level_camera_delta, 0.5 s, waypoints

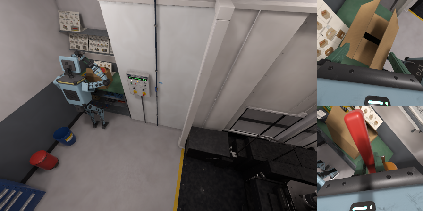R -1014 1139 1824, -12 63 77, 67 -52 54, 22. L -1315 1226 2150, 58 82 0, 6 -4 -100, 110. Base. Camera 2589, 0 75 66, 100 0 0

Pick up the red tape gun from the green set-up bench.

R503500500501500500478 L502500500500500500500 B491540525
